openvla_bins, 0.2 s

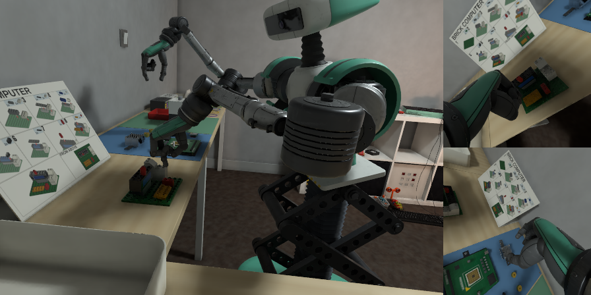R -251 -261 1030, -5 95 31, -84 13 -53, 25, tips 15 19 124, 15 74 125, 6 44 74, -10 40 66, -21 39 60. L -141 39 725, -6 95 31, 99 10 -11, 0, tips 24 -48 82, 16 -53 126, 6 -43 77, -10 -40 68, -23 -38 65. Base. Camera 379, 6 -95 -31

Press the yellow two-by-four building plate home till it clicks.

128 128 128 128 128 128 64 128 128 128 128 128 128 128 128 128 128 128 128 128 128 128 127 129 129 128 128 128 0 127 131 127 129 131 127 128 127 126 128 128 128 128 128 127 128 128 128
